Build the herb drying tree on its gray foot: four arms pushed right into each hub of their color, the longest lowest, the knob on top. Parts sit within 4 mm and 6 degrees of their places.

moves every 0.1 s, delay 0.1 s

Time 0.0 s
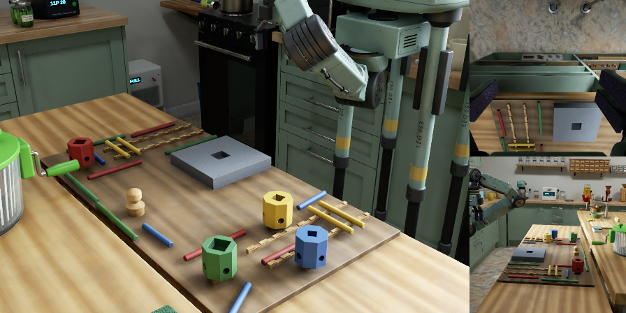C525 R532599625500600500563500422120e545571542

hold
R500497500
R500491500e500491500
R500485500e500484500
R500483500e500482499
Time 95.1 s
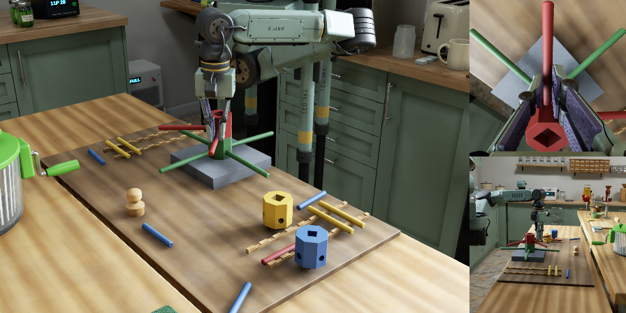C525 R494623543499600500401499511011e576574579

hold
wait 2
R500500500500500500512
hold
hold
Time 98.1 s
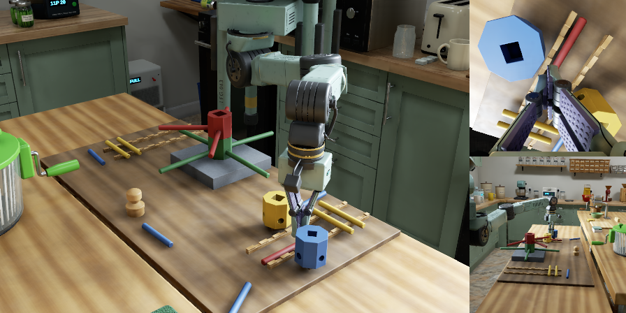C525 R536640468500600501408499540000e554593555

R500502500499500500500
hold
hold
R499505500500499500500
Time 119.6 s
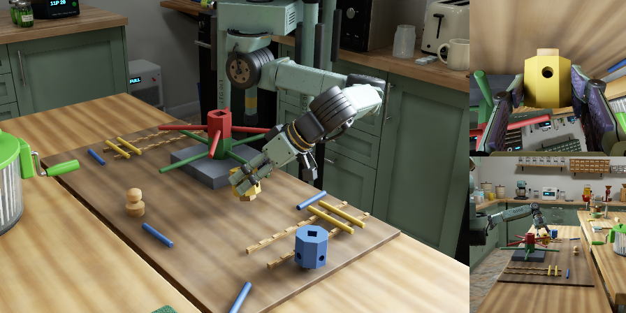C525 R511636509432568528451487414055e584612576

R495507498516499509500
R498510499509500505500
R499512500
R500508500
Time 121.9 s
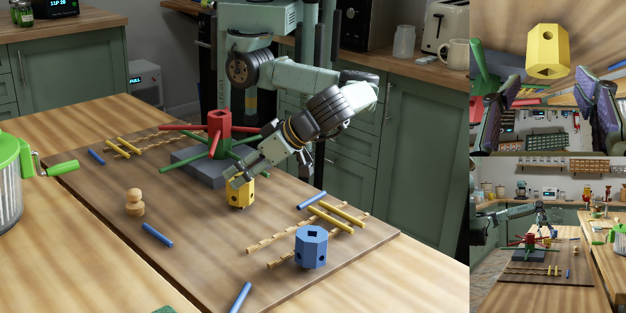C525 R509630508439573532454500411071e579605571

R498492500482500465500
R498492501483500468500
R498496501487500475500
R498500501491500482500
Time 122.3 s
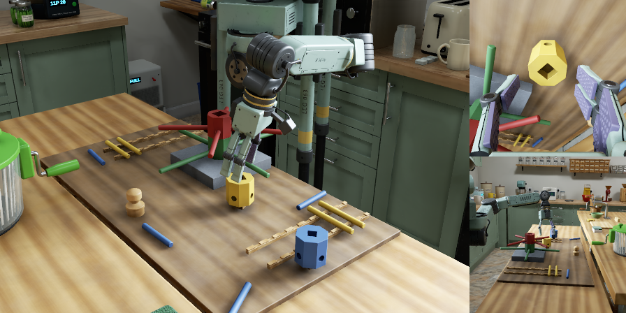C525 R508626509483598509454500411074e575583572

R498506501495500490500
R499509501
R500507500
hold
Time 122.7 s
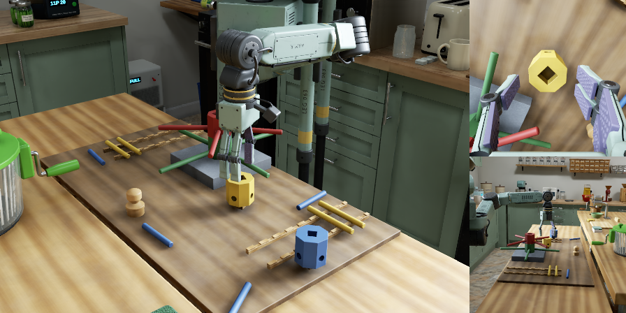C525 R507629509500600500454500411074e571577572

hold
hold
R500504500
R501508500500501500500
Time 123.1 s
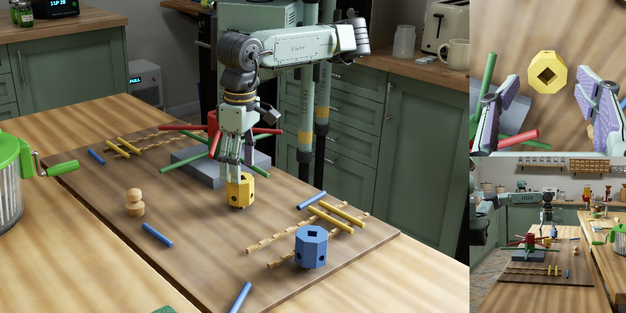C525 R507629509500600500454500411075e571577572

R501513500
R501516500
R500517500
R499515500500500500491
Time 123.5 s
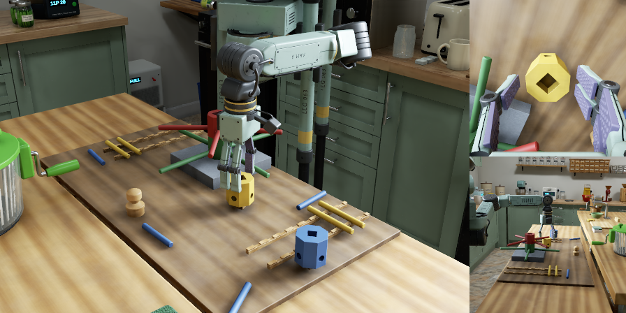C525 R508635509500600500453500412074e572579572

R500510500
R500506500
hold
hold
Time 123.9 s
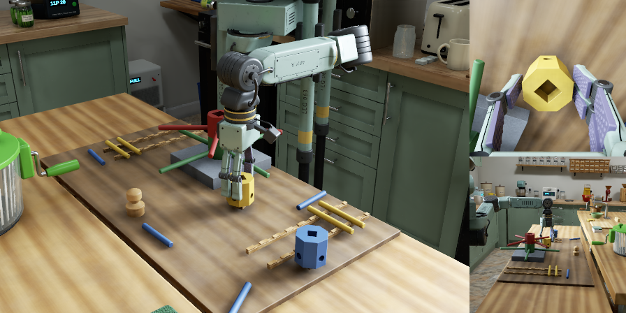C525 R507639509500600500453500412066e573581571

R500499500500500500481
hold
hold
hold
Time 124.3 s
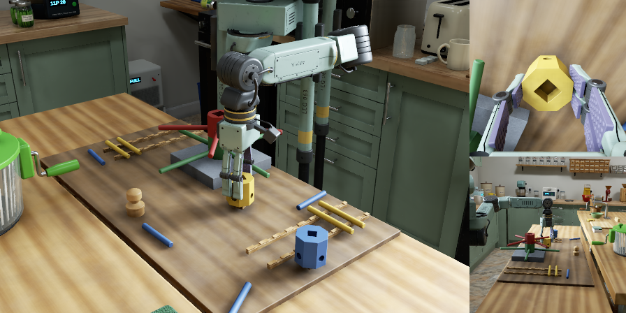C525 R507638509500600500453500412056e573581571

hold
hold
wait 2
R500491500
R500479501
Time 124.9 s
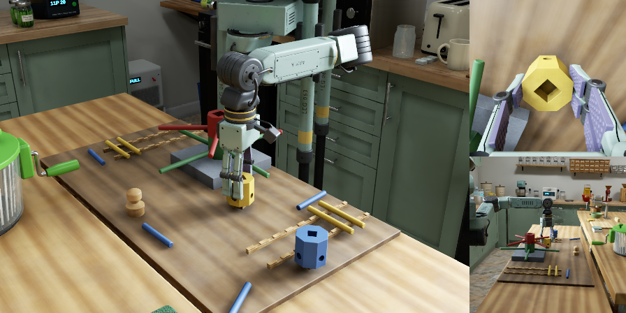C525 R507638509500600500453500412055e573581571

R498464507500502500500
R496455516500505500500
R494454527500508500500
R491457537500509500500
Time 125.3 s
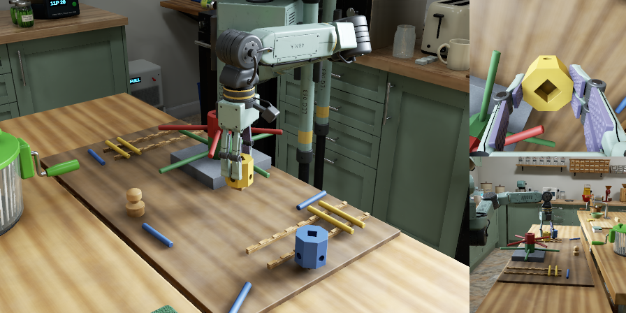C525 R507625512500600500450500413055e572575574

R490462543501510500500e505485516
R489466545501512500500e505491513
R488469548501512500500e506502505
R488471550501512500500e505502503
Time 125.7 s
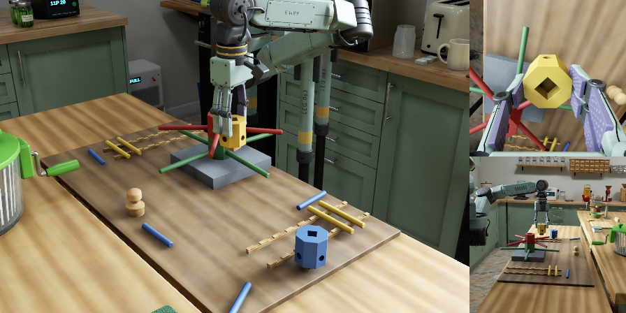C525 R502607531500600499436499423055e575569581

R488475550501511500500e503499504
R488480549501510500500e501499503
R489491542501507500500e501501501
R492501533502505500500
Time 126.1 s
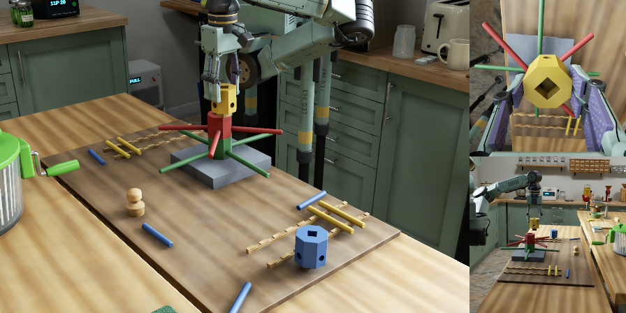C525 R498598549500600499426499432055e576568583

R495510519
R498514508501501500500
R499510502
R500505500
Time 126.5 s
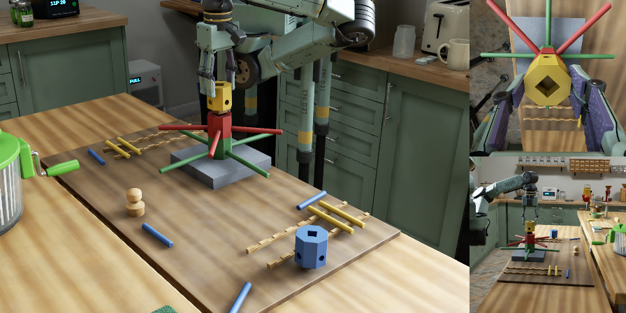C525 R496601559500600500423500436055e577569583

hold
hold
hold
R500494500
R500490500500501501500
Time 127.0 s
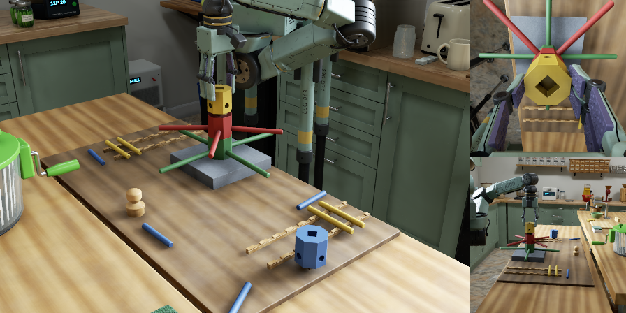C525 R496602559500600500423500436055e577570583

R500491500
hold
hold
hold
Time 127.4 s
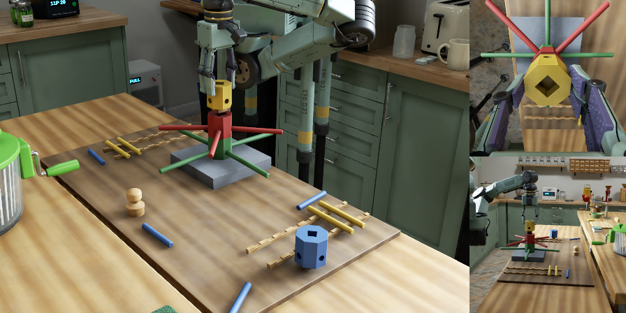C525 R496599559499600500423500437055e577569583

R500501500
R500502500500499500500
R500504500
R500505500
R500505500
